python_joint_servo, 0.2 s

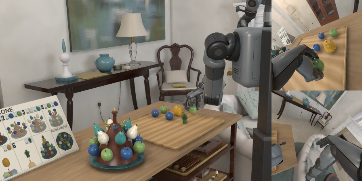R joints 84 56 -43 99 -111 99 -126, 545 -65 505, 0 0 -100, 100 0 0, 96, tips 17 -13 122, 29 106 123, 6 107 125, -18 107 121. L joints 24 -1 -16 72 -29 -107 107, 567 225 78, 1 1 -100, 2 -100 -1, 43, tips 16 -16 123, 26 -76 125, 6 -76 124, -13 -40 59. Torso joints 749. Base. Camera -1316 632 645, 97 -3 -23, -4 -100 -4
right.servo_j([1.470, 0.974, -0.746, 1.731, -1.943, 1.732, -2.197])
right.gripper.move(0.096)
right.move_thumb(0.017, -0.013, 0.122)
right.move_index(0.029, 0.106, 0.123)
right.move_middle(0.006, 0.107, 0.125)
right.move_ring(-0.018, 0.107, 0.121)
left.servo_j([0.417, -0.015, -0.281, 1.253, -0.511, -1.860, 1.874])
left.gripper.move(0.043)
left.move_thumb(0.016, -0.016, 0.123)
left.move_index(0.026, -0.076, 0.125)
left.move_middle(0.006, -0.076, 0.124)
left.move_ring(-0.013, -0.040, 0.059)
torso.move(0.749)
base.move(0.000, 0.000, 0.000)

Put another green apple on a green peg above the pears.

right.servo_j([1.470, 0.973, -0.746, 1.732, -1.943, 1.733, -2.196])
left.servo_j([0.323, -0.011, -0.288, 1.433, -0.591, -1.978, 1.867])
left.gripper.move(0.029)
left.move_thumb(0.018, -0.032, 0.120)
left.move_index(0.025, -0.068, 0.123)
left.move_middle(0.006, -0.069, 0.122)
left.move_ring(-0.013, -0.041, 0.057)
base.move(0.000, 0.000, 0.001)
